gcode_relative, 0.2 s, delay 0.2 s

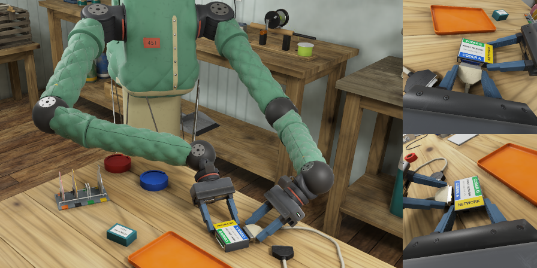R 1025 3 19, 81 11 -57, 14 -99 0, 64. L 1068 78 23, 9 -79 -60, -99 -12 1, 53. Camera 2005 -340 777, -87 24 -43, 25 97 4

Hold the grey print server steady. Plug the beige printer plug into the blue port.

T1 G91 G1 X0.0 Y-0.3 Z0.0 A0.0 B0.0 C0.0 S54.6
T2 G91 G1 X0.9 Y-3.6 Z0.3 A0.2 B0.1 C0.3 S43.3
